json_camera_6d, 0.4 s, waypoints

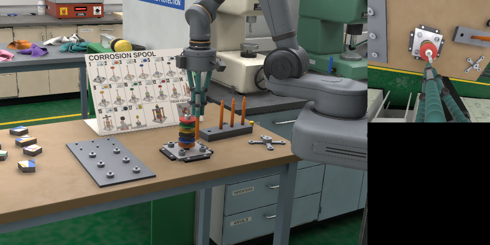R 44 -33 1496, -2 95 32, 9 -31 95, 10. Camera 1401, 3 -95 -32
{"arm": {"position": [0.044, -0.033, 1.496], "rotation": [-0.995, -0.049, 0.082, 0.094, -0.313, 0.945], "gripper": 0.010}}

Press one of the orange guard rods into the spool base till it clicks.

{"arm": {"position": [0.001, -0.009, 1.487], "rotation": [-0.979, -0.089, 0.183, 0.201, -0.300, 0.932], "gripper": 0.006}}
